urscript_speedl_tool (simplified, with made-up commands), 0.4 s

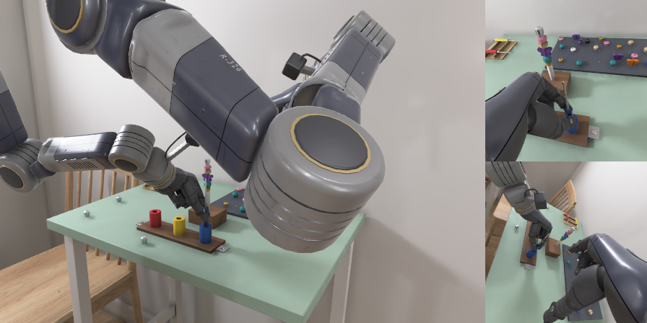R 61 149 626, -11 99 13, -63 -17 76, 72, tips 15 -12 123, 15 106 124, 6 44 74, -10 40 67, -21 39 59. L -76 317 726, 50 87 1, 0 1 -100, 0, tips 15 -37 125, 17 -57 126, 7 -45 63, -10 -43 56, -22 -42 51. Base. Camera 391, 1 26 97, 100 -2 0

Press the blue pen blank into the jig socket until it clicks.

right: speedl(in_tool([0.001, 0.000, 0.000, 0.00, 0.00, 0.00]), a=5)
right: rq_move(64)
right: set_thumb([0.000, 0.000, 0.000])
right: set_index([0.000, 0.000, 0.000])
right: set_middle([0.000, 0.000, 0.000])
right: set_ring([0.000, 0.000, 0.000])
right: set_little([0.000, 0.000, 0.000])
left: speedl(in_tool([0.000, 0.000, 0.000, 0.00, 0.00, 0.00]), a=5)
left: rq_move(242)
left: set_thumb([-0.004, 0.054, 0.014])
left: set_index([-0.008, -0.052, 0.013])
left: set_middle([0.000, 0.000, 0.000])
left: set_ring([0.000, 0.002, 0.000])
left: set_little([0.000, 0.000, 0.000])
set_base([0.000, 0.000, 0.000])
